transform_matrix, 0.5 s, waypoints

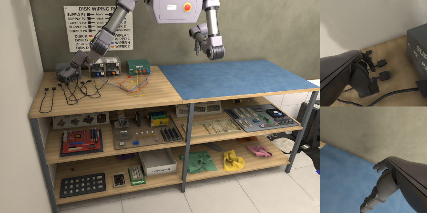R 321 -321 188, 0 0 -100, 94 -34 0, 96, tips 15 -12 123, 26 105 124, 5 106 125, -16 106 122, -40 102 103. L 274 662 21, 17 4 -98, 34 -94 2, 5, tips 15 -32 108, 22 -61 109, 5 -43 74, -11 -40 66, -27 -38 59. Base. Camera -1469 484 736, 85 -25 -47, -26 -96 3
right matrix: 0.339 0.941 0.005 0.321 0.941 -0.339 0.000 -0.321 0.002 0.005 -1.000 0.188; gripper: 0.096; thumb: 0.015 -0.012 0.123; index: 0.026 0.105 0.124; middle: 0.005 0.106 0.125; ring: -0.016 0.106 0.122; little: -0.040 0.102 0.103
left matrix: 0.925 0.339 0.170 0.274 0.337 -0.941 0.042 0.662 0.174 0.019 -0.984 0.021; gripper: 0.005; thumb: 0.015 -0.032 0.108; index: 0.022 -0.061 0.109; middle: 0.005 -0.043 0.074; ring: -0.011 -0.040 0.066; little: -0.027 -0.038 0.059
base: 0.000 0.000 0.000

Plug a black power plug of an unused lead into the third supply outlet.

right matrix: 0.339 0.941 0.004 0.321 0.941 -0.339 0.001 -0.321 0.002 0.003 -1.000 0.188
left matrix: 0.922 0.348 0.168 0.277 0.346 -0.937 0.044 0.662 0.173 0.017 -0.985 -0.004
